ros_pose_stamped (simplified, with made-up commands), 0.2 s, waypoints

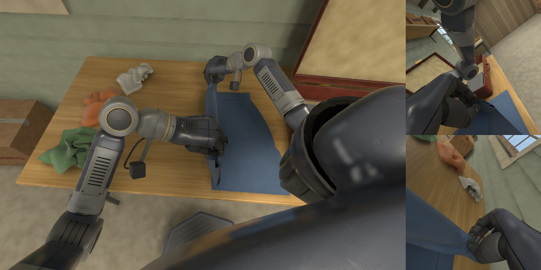R 576 -345 936, 26 -10 -96, 75 65 14, 0, tips 17 45 121, 21 59 125, 4 57 124, -13 53 122, -27 55 109. L 251 -154 1063, -18 -35 -92, 42 82 -39, 0, tips 17 -46 121, 19 -60 127, 4 -52 124, -13 -50 122, -27 -52 109. Base. Head -29 60. Camera 92 -34 1500, 43 -24 -87, -48 -88 0
right_pose: {position: {x: 0.5756, y: -0.3454, z: 0.9359}, orientation: {x: 0.418, y: 0.898, z: 0.011, w: 0.138}}
right_gripper: {position: 0.0000}
right_thumb: {thumb_x: 0.0169, thumb_y: 0.0453, thumb_z: 0.1215}
right_index: {index_x: 0.0212, index_y: 0.0593, index_z: 0.1254}
right_middle: {middle_x: 0.0043, middle_y: 0.0575, middle_z: 0.1245}
right_ring: {ring_x: -0.0126, ring_y: 0.0529, ring_z: 0.1221}
right_little: {little_x: -0.0271, little_y: 0.0553, little_z: 0.1094}
left_pose: {position: {x: 0.2513, y: -0.1537, z: 1.0630}, orientation: {x: -0.233, y: -0.952, z: 0.195, w: 0.047}}
left_gripper: {position: 0.0000}
left_thumb: {thumb_x: 0.0169, thumb_y: -0.0463, thumb_z: 0.1212}
left_index: {index_x: 0.0191, index_y: -0.0598, index_z: 0.1265}
left_middle: {middle_x: 0.0038, middle_y: -0.0519, middle_z: 0.1238}
left_ring: {ring_x: -0.0126, ring_y: -0.0498, ring_z: 0.1220}
left_little: {little_x: -0.0273, little_y: -0.0515, little_z: 0.1089}
base: {forward: 0.0000, left: 0.0000, turn_left: 0.000}
head: {pan: -0.497, tilt: 1.051}

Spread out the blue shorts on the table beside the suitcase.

right_pose: {position: {x: 0.5700, y: -0.3538, z: 0.9345}, orientation: {x: 0.412, y: 0.900, z: 0.012, w: 0.145}}
right_thumb: {thumb_x: 0.0181, thumb_y: 0.0643, thumb_z: 0.1122}
right_index: {index_x: 0.0201, index_y: 0.0425, index_z: 0.1187}
right_middle: {middle_x: 0.0041, middle_y: 0.0514, middle_z: 0.1216}
right_ring: {ring_x: -0.0126, ring_y: 0.0532, ring_z: 0.1220}
right_little: {little_x: -0.0275, little_y: 0.0557, little_z: 0.1094}
left_pose: {position: {x: 0.2394, y: -0.1720, z: 1.0583}, orientation: {x: -0.237, y: -0.952, z: 0.186, w: 0.047}}
left_thumb: {thumb_x: 0.0185, thumb_y: -0.0653, thumb_z: 0.1116}
left_index: {index_x: 0.0199, index_y: -0.0397, index_z: 0.1185}
left_middle: {middle_x: 0.0044, middle_y: -0.0468, middle_z: 0.1212}
left_ring: {ring_x: -0.0126, ring_y: -0.0497, ring_z: 0.1220}
left_little: {little_x: -0.0272, little_y: -0.0515, little_z: 0.1090}
base: {forward: -0.0002, left: 0.0000, turn_left: 0.000}
head: {pan: -0.496, tilt: 1.052}
